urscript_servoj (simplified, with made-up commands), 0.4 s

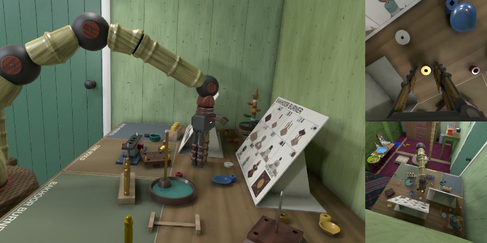R joints -18 38 13 66 1 63 -132, 722 232 23, -1 1 -100, -51 -86 0, 43. Torso joints 39. Base. Camera 658 -678 374, -2 97 -22, 100 3 6
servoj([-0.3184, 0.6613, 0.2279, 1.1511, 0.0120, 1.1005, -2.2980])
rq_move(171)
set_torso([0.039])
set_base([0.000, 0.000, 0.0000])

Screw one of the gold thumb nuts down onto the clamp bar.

rq_move(223)
